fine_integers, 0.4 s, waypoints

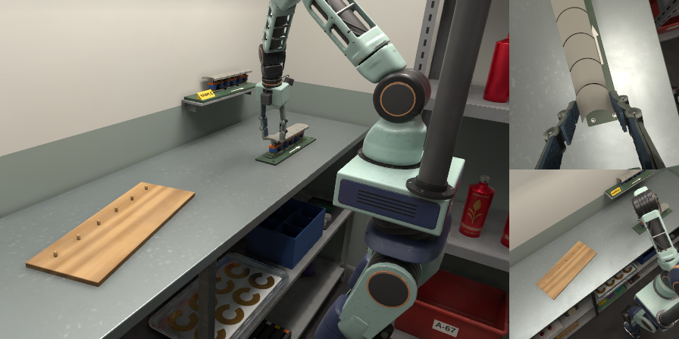R 482 -282 90, 1 -22 -98, -100 0 -1, 55. Base. Camera -156 963 531, 46 -80 -38, -86 -51 6
48226,-28167,8951,21131,-21058,2372,5464,0,0,0

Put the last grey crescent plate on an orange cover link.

48205,-28216,7471,21137,-21063,2336,4380,2,-10,0
